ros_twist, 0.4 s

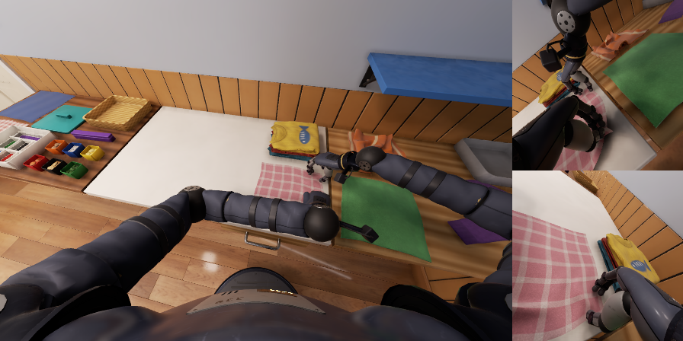R 516 -242 818, 3 3 -100, 77 64 4, 34, tips 15 22 124, 24 71 125, 6 71 125, -10 40 66, -22 39 60. L 342 -199 843, 1 -8 -100, -94 35 -4, 0, tips 17 -44 122, 24 -56 125, 6 -51 123, -11 -43 56, -22 -42 51. Base. Head 0 53. Camera 124 0 1377, 60 0 -80, 0 -100 0

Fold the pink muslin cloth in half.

right_twist: {linear: {x: 0.001, y: 0.001, z: -0.012}, angular: {x: 0.00, y: 0.00, z: 0.00}}
right_gripper: {position: 0.034}
right_thumb: {thumb_x: 0.000, thumb_y: 0.000, thumb_z: 0.000}
right_index: {index_x: 0.000, index_y: 0.000, index_z: 0.000}
right_middle: {middle_x: 0.000, middle_y: 0.000, middle_z: 0.000}
right_ring: {ring_x: 0.000, ring_y: 0.000, ring_z: 0.000}
right_little: {little_x: 0.000, little_y: 0.000, little_z: 0.000}
left_twist: {linear: {x: 0.000, y: 0.000, z: 0.000}, angular: {x: 0.00, y: 0.00, z: 0.00}}
left_gripper: {position: 0.000}
left_thumb: {thumb_x: 0.000, thumb_y: 0.000, thumb_z: 0.000}
left_index: {index_x: 0.000, index_y: 0.000, index_z: 0.000}
left_middle: {middle_x: 0.000, middle_y: 0.000, middle_z: 0.000}
left_ring: {ring_x: 0.000, ring_y: 0.000, ring_z: 0.000}
left_little: {little_x: 0.000, little_y: 0.000, little_z: 0.000}
cmd_vel: {linear: {x: 0.000, y: 0.000}, angular: {z: 0.000}}
head: {pan: 0.00, tilt: 0.00}
